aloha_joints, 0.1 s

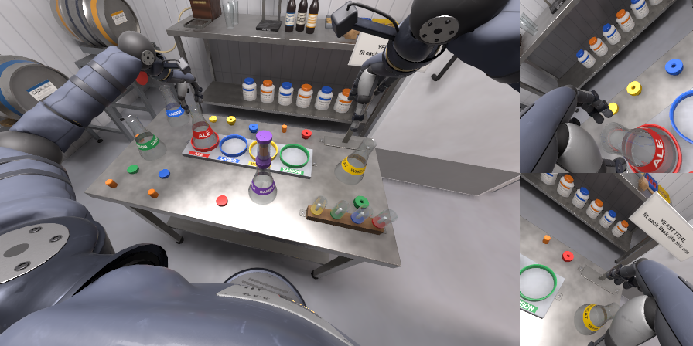R joints 104 33 -76 110 -108 97 -106, 516 -81 327, 0 0 -100, 100 0 0, 96, tips 15 -12 123, 21 106 124, 4 106 125, -13 107 122, -28 104 102. L joints 64 67 -49 94 68 -74 20, 589 415 206, 0 1 -100, -100 2 0, 55, tips 15 -12 124, 24 -81 125, 6 -82 125, -10 -41 66, -21 -39 59. Torso joints 637. Head 17 54. Camera 120 22 559, 56 17 -81, 29 -96 0
[1.126, 1.173, -0.847, 1.642, 1.189, -1.283, 0.353, 0.57, 0.015, -0.012, 0.124, 0.024, -0.081, 0.125, 0.006, -0.082, 0.125, -0.010, -0.041, 0.066, -0.021, -0.039, 0.059, 1.820, 0.572, -1.330, 1.920, -1.877, 1.698, -1.854, 1.00, 0.015, -0.012, 0.123, 0.021, 0.106, 0.124, 0.004, 0.106, 0.125, -0.013, 0.107, 0.122, -0.028, 0.104, 0.102, 0.637, 0.297, 0.938]

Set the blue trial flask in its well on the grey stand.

[1.233, 1.138, -0.814, 1.610, 1.212, -1.414, 0.325, 0.58, 0.015, -0.011, 0.124, 0.024, -0.081, 0.125, 0.006, -0.082, 0.125, -0.010, -0.041, 0.066, -0.021, -0.039, 0.060, 1.820, 0.573, -1.330, 1.920, -1.877, 1.697, -1.854, 1.00, 0.015, -0.012, 0.123, 0.021, 0.106, 0.124, 0.004, 0.106, 0.125, -0.013, 0.107, 0.122, -0.028, 0.104, 0.102, 0.637, 0.297, 0.938]
